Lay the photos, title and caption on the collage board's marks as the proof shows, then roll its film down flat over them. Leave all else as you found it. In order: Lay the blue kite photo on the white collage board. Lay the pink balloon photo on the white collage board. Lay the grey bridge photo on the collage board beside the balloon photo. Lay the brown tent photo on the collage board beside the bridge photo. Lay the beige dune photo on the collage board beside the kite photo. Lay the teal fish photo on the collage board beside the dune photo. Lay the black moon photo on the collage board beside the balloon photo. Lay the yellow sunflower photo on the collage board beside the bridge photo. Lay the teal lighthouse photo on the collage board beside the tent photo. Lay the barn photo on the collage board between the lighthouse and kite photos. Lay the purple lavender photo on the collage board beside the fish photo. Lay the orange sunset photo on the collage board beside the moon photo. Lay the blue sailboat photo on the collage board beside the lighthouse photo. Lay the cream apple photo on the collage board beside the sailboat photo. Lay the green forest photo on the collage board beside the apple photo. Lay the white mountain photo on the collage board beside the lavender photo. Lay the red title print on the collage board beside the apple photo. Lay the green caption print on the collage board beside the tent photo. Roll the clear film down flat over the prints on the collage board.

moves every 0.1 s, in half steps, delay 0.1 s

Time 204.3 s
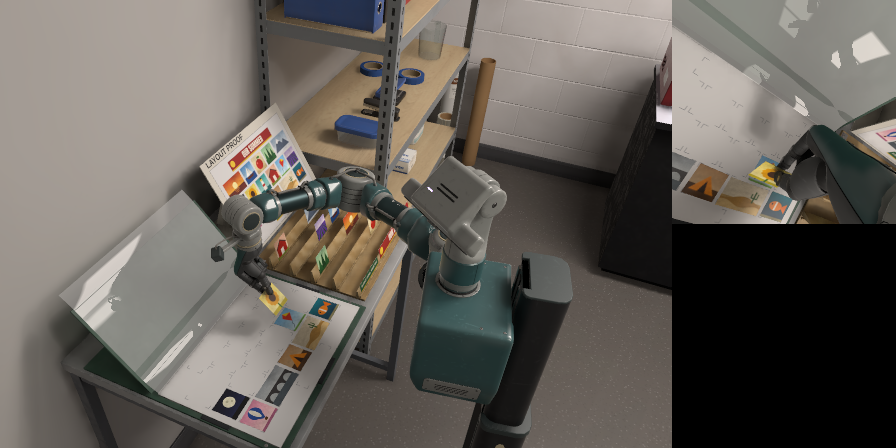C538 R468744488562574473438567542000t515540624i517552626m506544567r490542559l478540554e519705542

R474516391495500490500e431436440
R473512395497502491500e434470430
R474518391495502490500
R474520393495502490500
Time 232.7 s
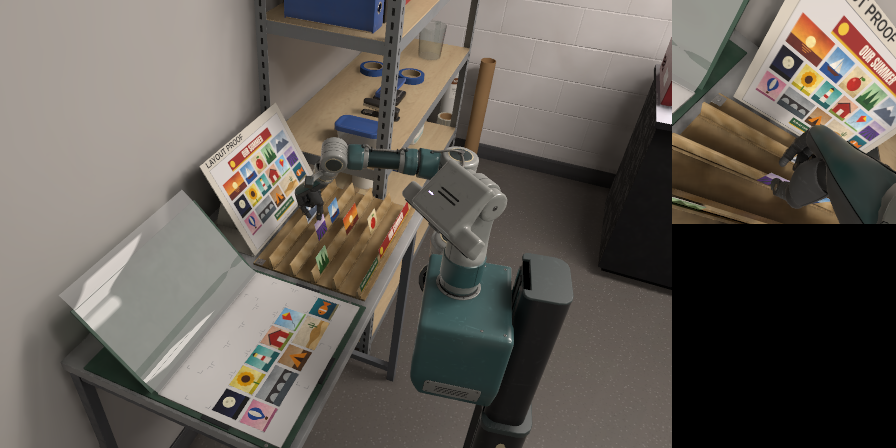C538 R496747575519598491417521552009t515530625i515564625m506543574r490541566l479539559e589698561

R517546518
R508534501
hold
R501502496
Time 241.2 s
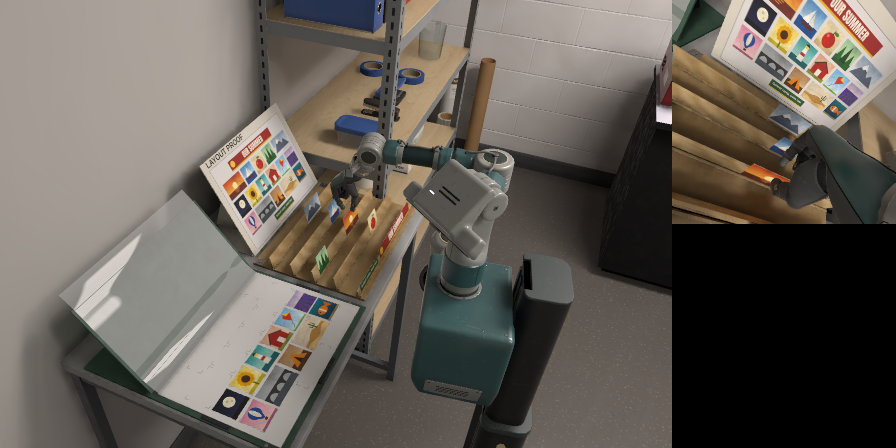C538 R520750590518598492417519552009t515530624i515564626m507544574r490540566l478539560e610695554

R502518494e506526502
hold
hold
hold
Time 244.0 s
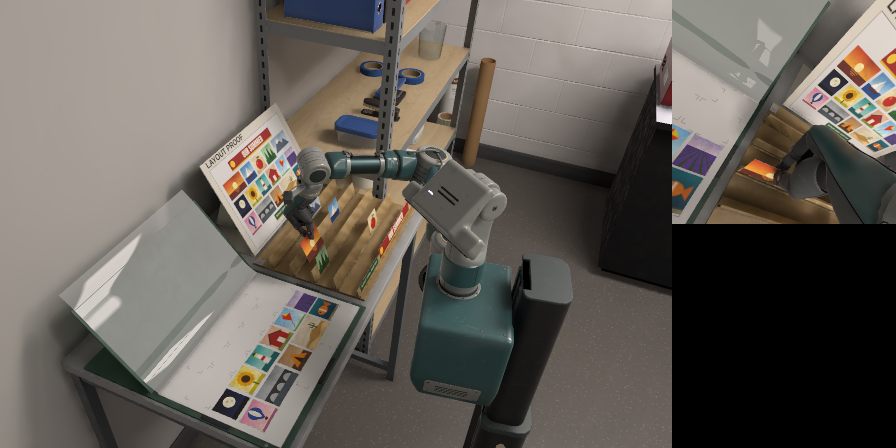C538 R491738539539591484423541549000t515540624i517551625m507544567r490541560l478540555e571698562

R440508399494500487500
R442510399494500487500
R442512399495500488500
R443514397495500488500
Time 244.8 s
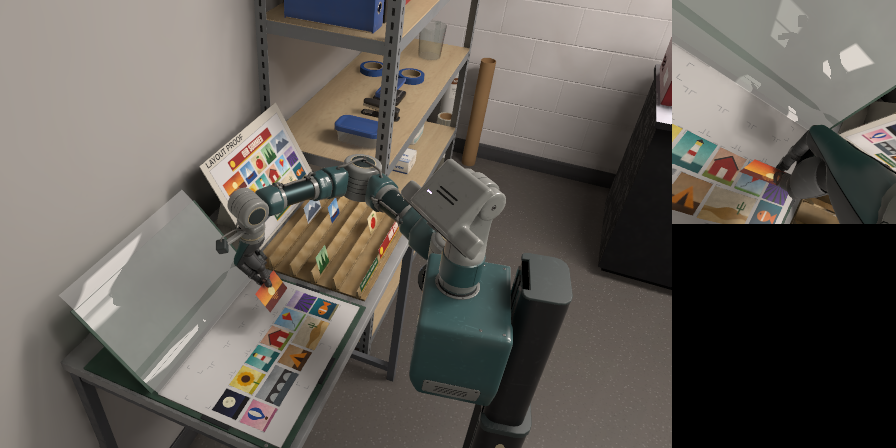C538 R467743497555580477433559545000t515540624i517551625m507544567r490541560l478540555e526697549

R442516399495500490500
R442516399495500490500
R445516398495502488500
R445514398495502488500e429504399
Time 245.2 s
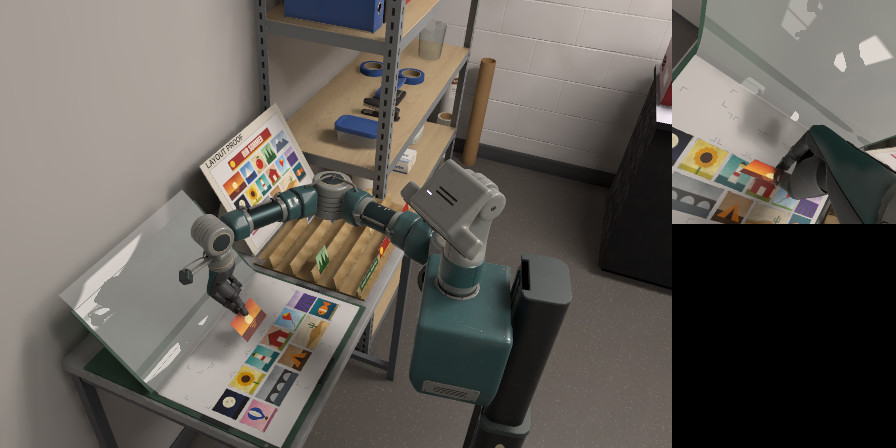C538 R455746476562574474438566543000t515540624i517551625m507544567r490541560l478540555e508700532

R445516398495500490500e438502394
R444514400495500490500
R447522405493500489500
R452530413495500490500
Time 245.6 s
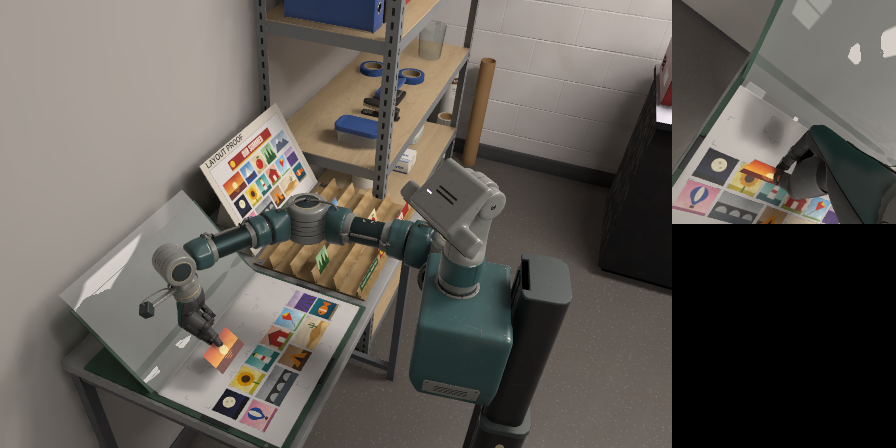C538 R443749456568567472445573540000t515540624i517551625m507544567r490541560l478540555e494700510

R468540437496500492500
R484546465
R495538490
R501520498
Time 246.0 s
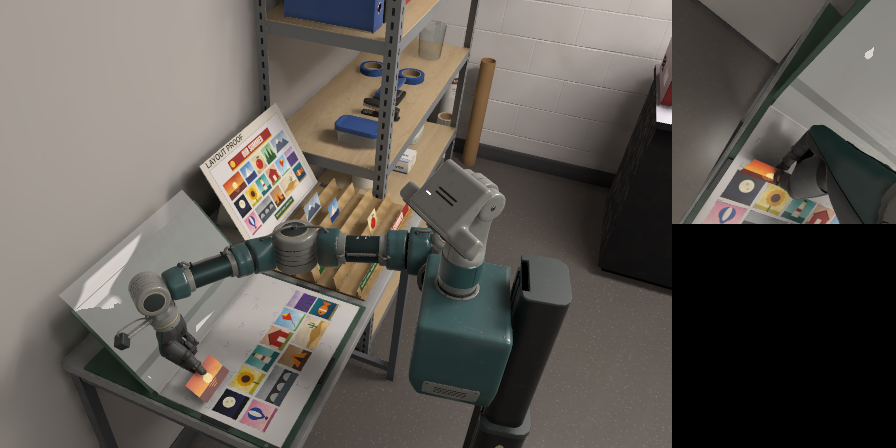C538 R437757444572563470449577538000t515540624i517551625m507544567r490541560l478540555e489704490

hold
hold
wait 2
Rt502507498m500500499r500501499l500501499
hold
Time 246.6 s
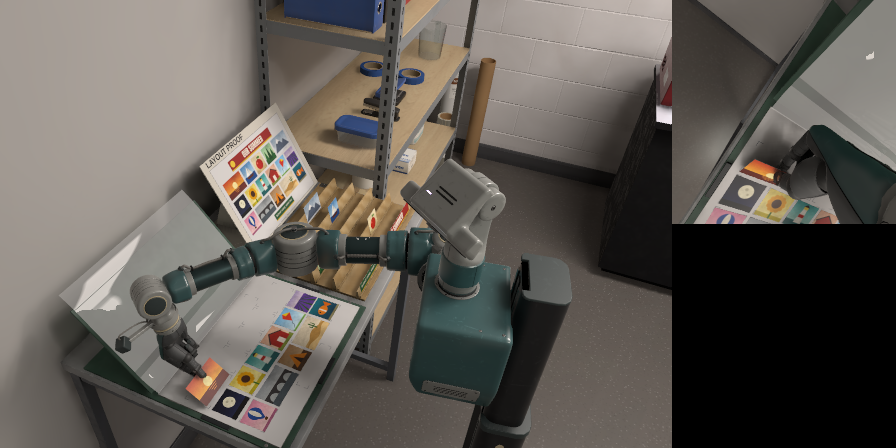C538 R437759444571563470448577538000t515540624i517551625m507544567r490541560l478540555e489706489

R504498501
hold
hold
hold
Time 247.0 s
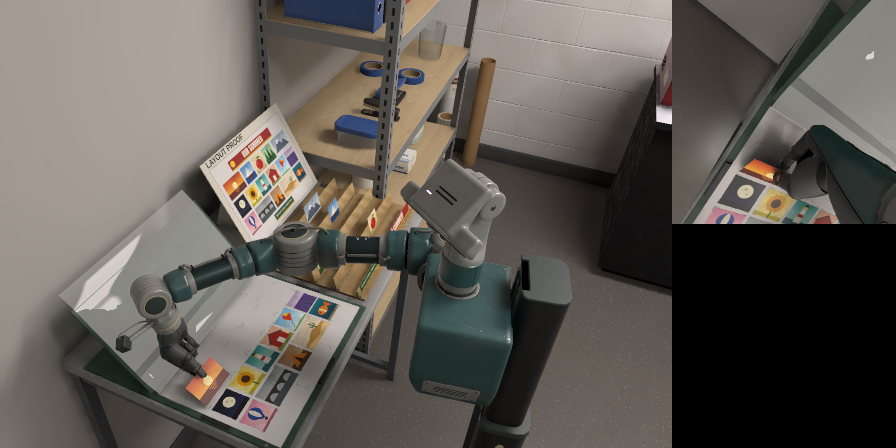C538 R437759445571563470448577538000t515539625i517551625m507544566r490542559l478541554e489706490

R506506496503500499500
R508510494504500499500
hold
R503502497
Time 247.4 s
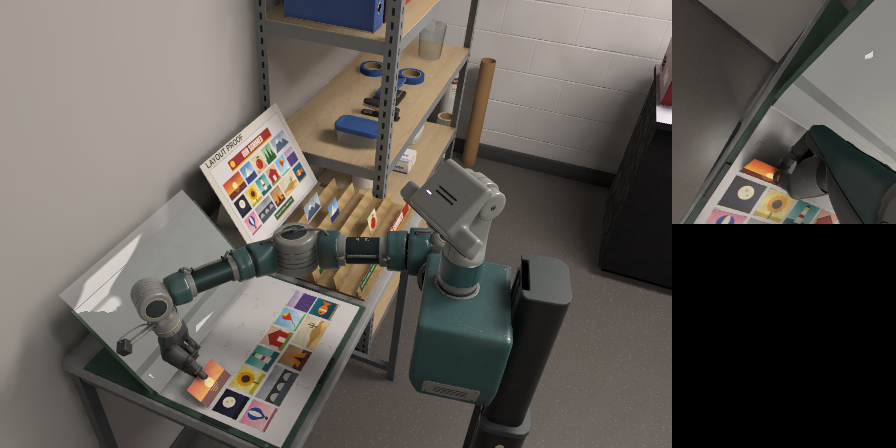C538 R437760444572563471449576540000t515539625i517550625m507544566r490542559l478541554e489706489

hold
hold
R503500499t501506498i500495498
Rt500502500i500498500
Rt500499500i500501500
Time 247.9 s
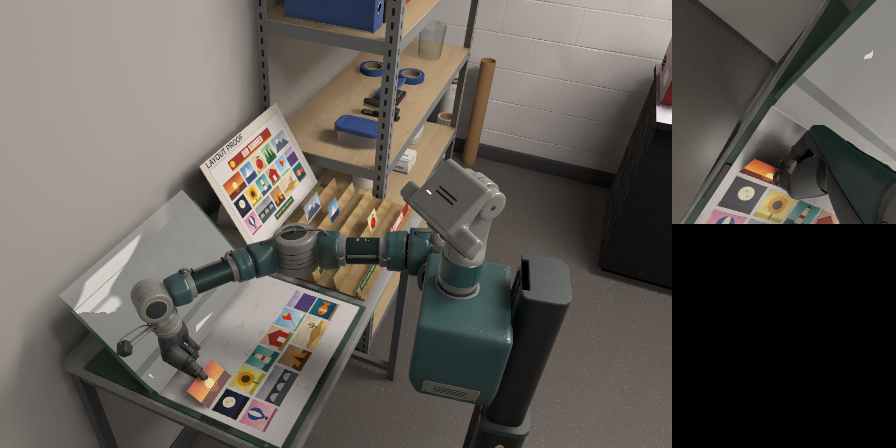C538 R437760444572564471449576540000t515539625i517551625m507544566r490542559l478541554e489706489

Rt500498500
Ri500502500
Rt501498500i500504501
Rt501495499i499511501m500500501r500500501l500500501
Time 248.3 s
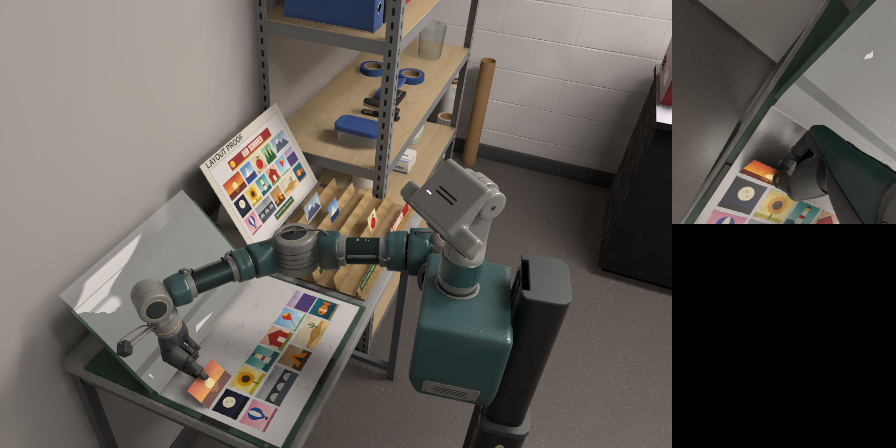C538 R437760444572564471449576540000t515536625i517550625m507544566r490542559l478541554e489706489

Rt500490499i497520500m500500504r500500502l501498503
Rt500492499i498517500m500500506r500500503l500499504
Rt500497500i499507499m500500502r500500503l501498503
R497496501502500501500i500499500m500500502l500499502
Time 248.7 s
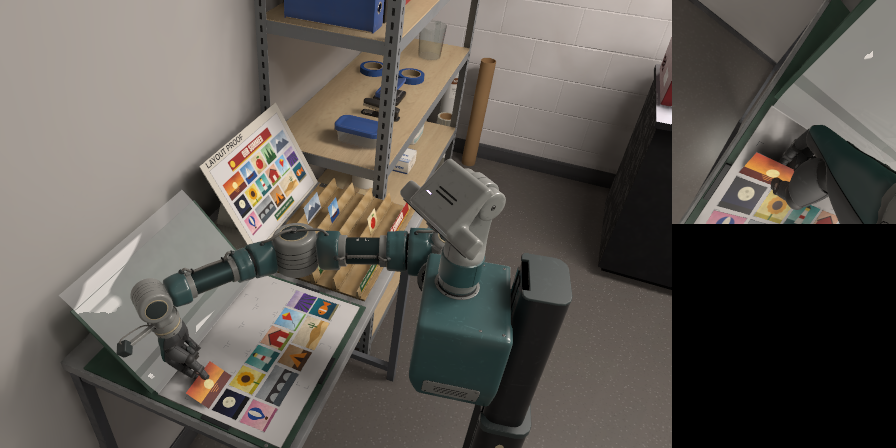C538 R437760444572564471449576540013t515528624i515567626m507544571r490542562l478540557e489706489

R465482516506500513500i500496500m500500502r500500502l500500502
R439464533511500525500r500500502l500500502
R462440547512500527500m499500502
R509426551510500522500m499500502r500499501
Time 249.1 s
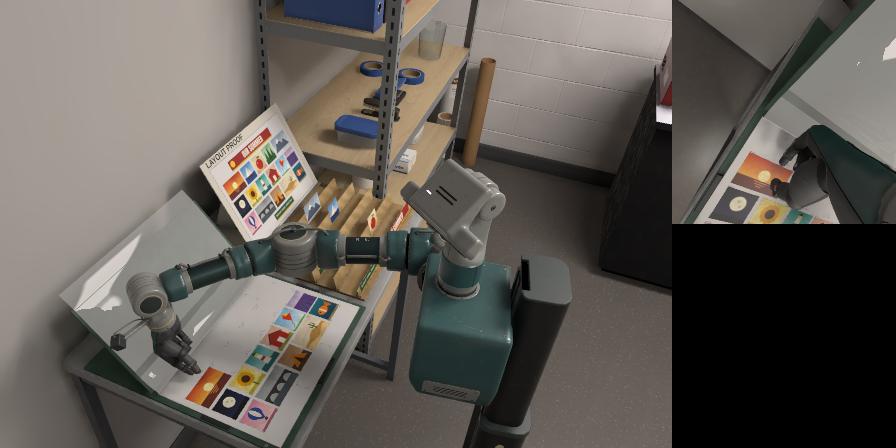C538 R430757448566570474443570543010t516529624i515564626m507543573r490542564l478539559e489703486

R540436570507500517500r500499501
R553462589505500512500m500500501
R556484600503500509500r500499501
R555494602503500509500
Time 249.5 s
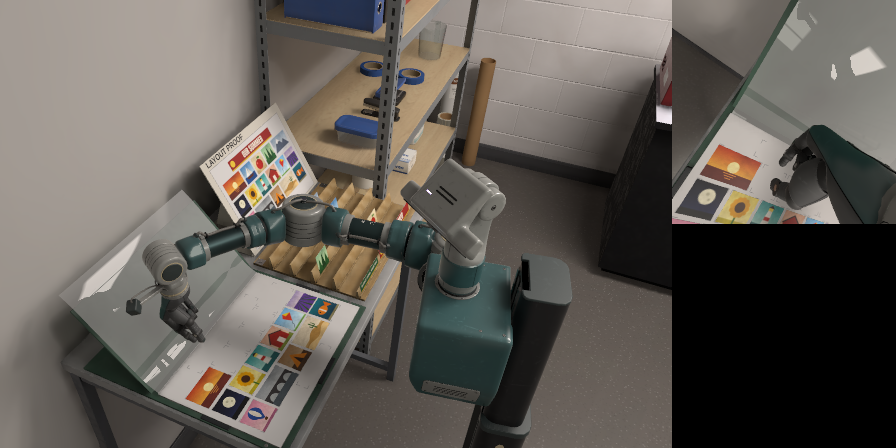C538 R436745465555580478433558547010t516529624i515564626m506543574r490541565l478539560e496698515

R556498600504500508500
R557500598504500508500
R556498600504500508500
R556498600504498508500
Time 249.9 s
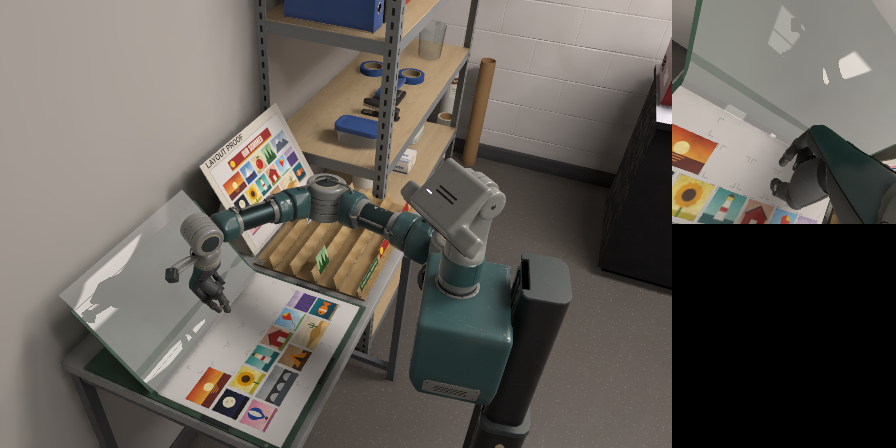C538 R447745486549585480430552548009t516529624i515564626m506543574r490540566l478539560e511699535

R556498600504498508500
R556498600504500508500
R556498600504500508500
R556498600503500509500
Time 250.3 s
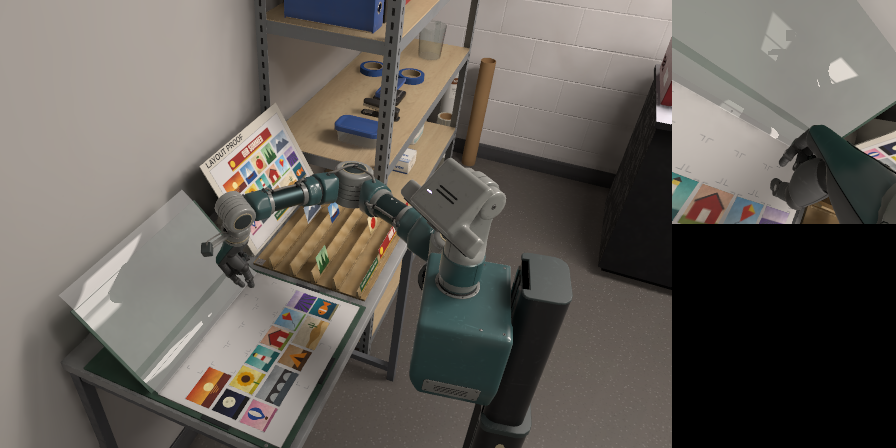C538 R457745505545588482427547549009t516529624i515564626m506543574r490540566l478539560e524700547

R556498600503500509500
R555498602503500509500
R556498600504500508500
R556498600504500508500
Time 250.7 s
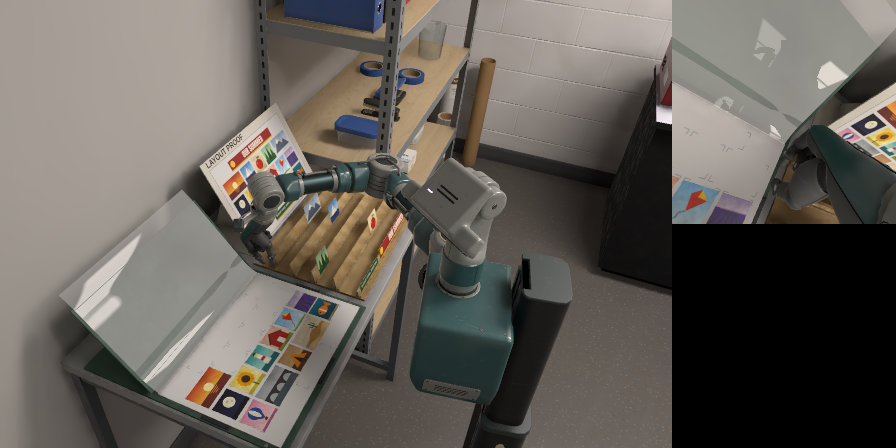C538 R468745527539591484424541550009t516529624i515564626m506543574r490540566l478539560e544700557

R556498600503500509500
R556498600503500509500
R556498600503500509500
R556498600503500509500
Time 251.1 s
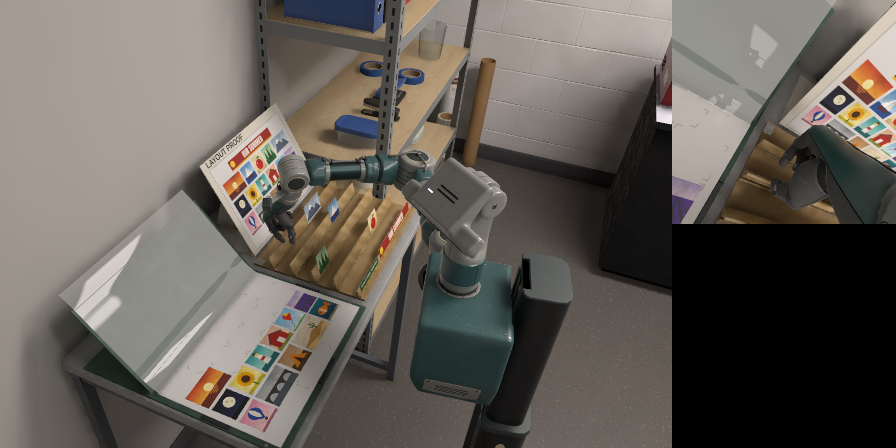C538 R481745551532594487421534551009t516529624i515564626m506543574r490540566l478539560e568699562

R555498602505500510500
R556498600505500510500
R556498600504500508500
R556498600503500509500
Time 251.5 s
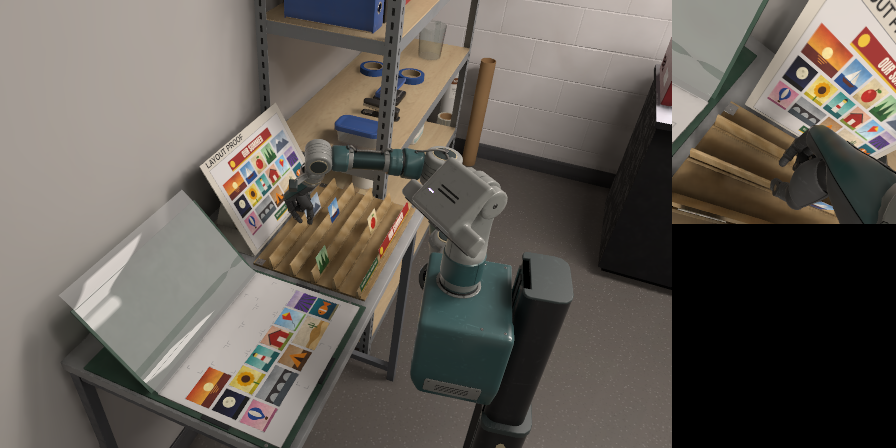C538 R490745570526596489419528551009t516529624i515564626m506543574r490540566l478539560e581698562

R556498600505500510500e553498492
R558500601505500510500
R554514587504500508500
R546532572504500508500
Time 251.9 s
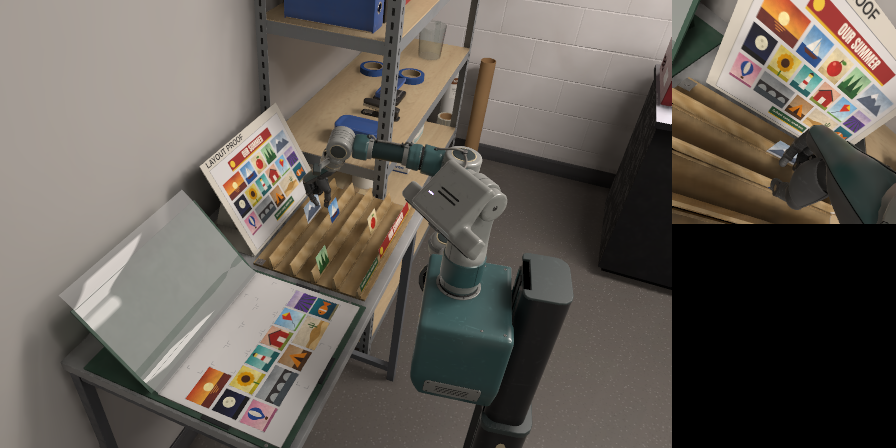C538 R501745591520598491417522552009t516529624i515564626m506543574r490540566l478539560e592697560

R531546540
R518546514
R507530498
hold
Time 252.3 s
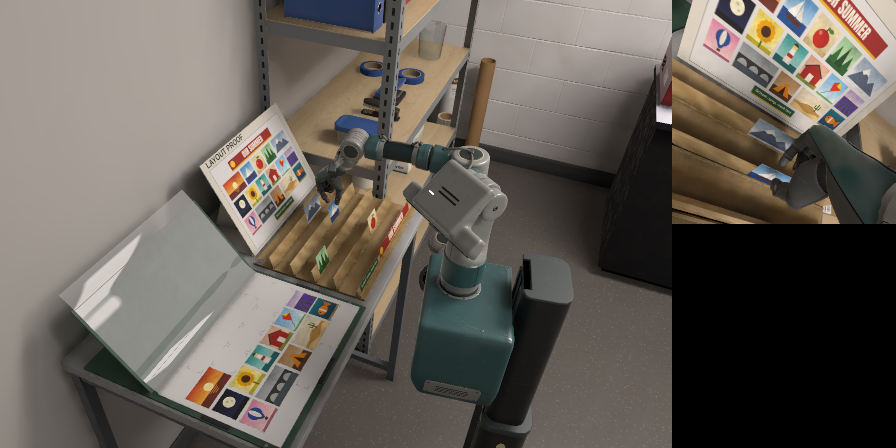C538 R508754601517598492417519552009t516529624i515564626m506543574r490540566l478539560e596696559

R501500496
hold
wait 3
R499498496
hold
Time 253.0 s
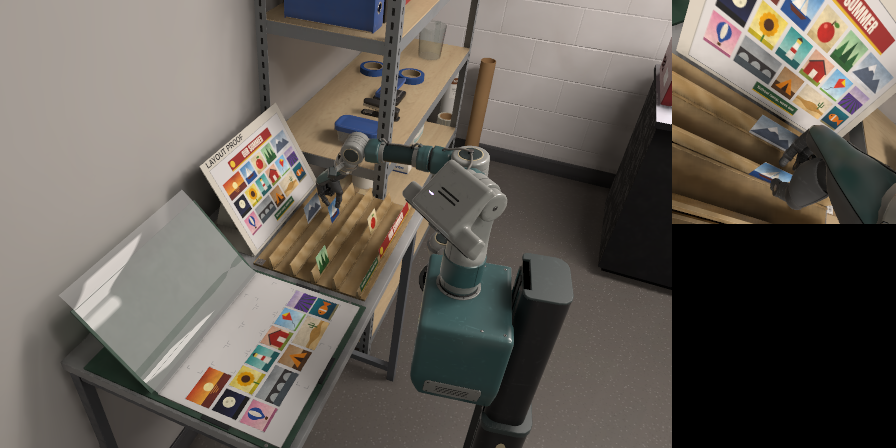C538 R508755601517598493417518552009t516529624i515564626m506543574r490540566l478539560e596696559

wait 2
Rt499504500i500495500
Ri500494500
Rt500504500i501494500
Rt500504500i501494500
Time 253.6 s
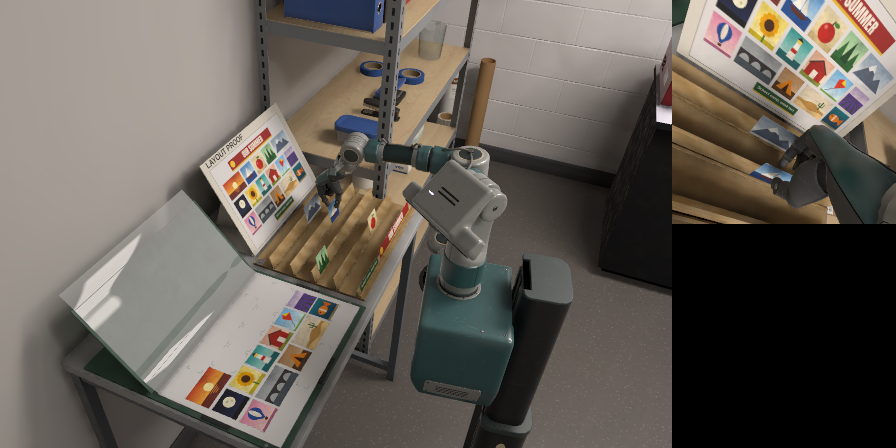C538 R508755601517598493417518552005t515532624i515560626m506543574r490540566l478539560e596696559

Rt500504500i501494500
Rt500504500i501494499
Rt500504500i501495499
Rt500504500
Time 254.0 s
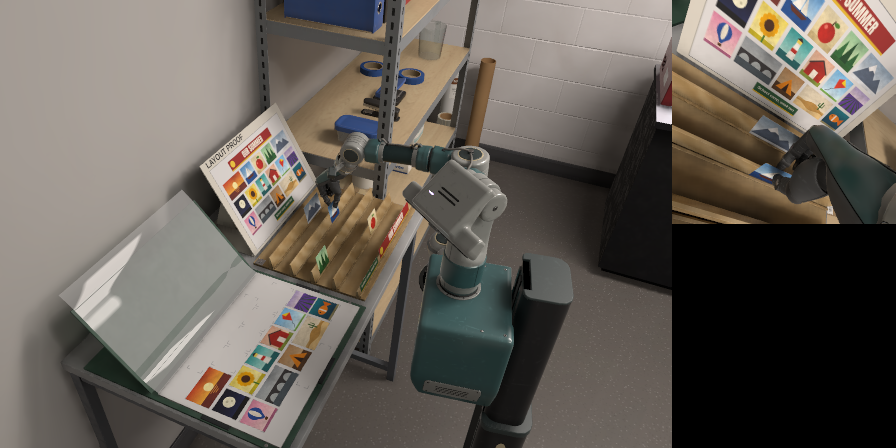C538 R508755601517598493417518552000t515536624i517553626m506543574r490540566l478539560e596696559

R503488497t500504500i500499500
R504464493t500502499
R500446481t500505498i500494498m500500498r500500498l501500498
R488442454497500495500m500500497r500500497
